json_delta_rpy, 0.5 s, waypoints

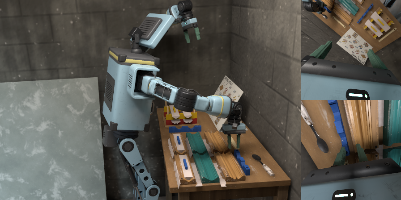R 394 -561 77, -5 -13 -99, -96 27 1, 34. L 383 -82 589, 14 -25 -96, -13 96 -26, 110. Base. Camera -462 -1904 877, 27 91 -32, 95 -30 -5

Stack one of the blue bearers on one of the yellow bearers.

{"right": {"position": {"x": 11.1, "y": -66.6, "z": -18.4}, "rotation": {"roll": 0.0, "pitch": 0.1, "yaw": 0.0}}, "left": {"position": {"x": -0.1, "y": 0.2, "z": 0.4}}}
